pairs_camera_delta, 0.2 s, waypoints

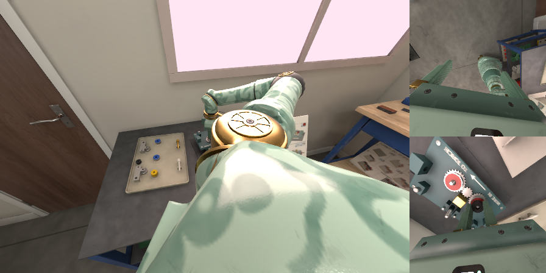R 31 -8 745, 0 74 68, -18 67 -73, 24. L -496 324 -100, -1 74 67, 27 -65 71, 110. Base. Head -74 42. Camera 597, 0 -74 -67

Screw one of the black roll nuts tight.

R: position x=-1 y=+1 z=-2 rotation rx=+0.0 ry=+20.7 rz=+18.9 grip=-24 | L: position x=+0 y=+1 z=+0 | base forward=+0 left=+0 turn_left=+0.0
